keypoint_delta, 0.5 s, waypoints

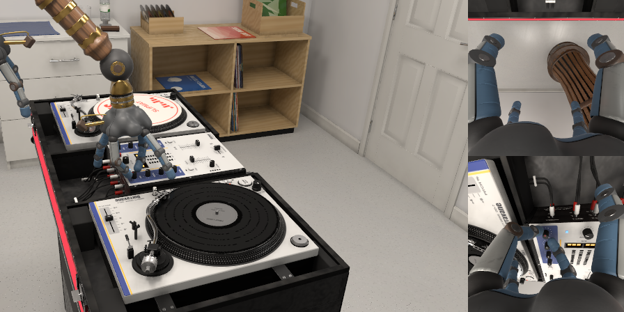R -221 678 1205, 14 99 -7, 44 0 90, 20, tips 0 -21 179, 121 0 175, 0 18 178, -121 0 175. L -562 493 1162, 0 100 0, 94 0 -34, 195, tips 0 110 179, 110 0 179, 0 -110 179, -110 0 179. Camera 690, 3 46 89, 100 -8 0

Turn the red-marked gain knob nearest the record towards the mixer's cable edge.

R503442491475499446525499555t500471500i525500483m500531501r476500484 L500500500
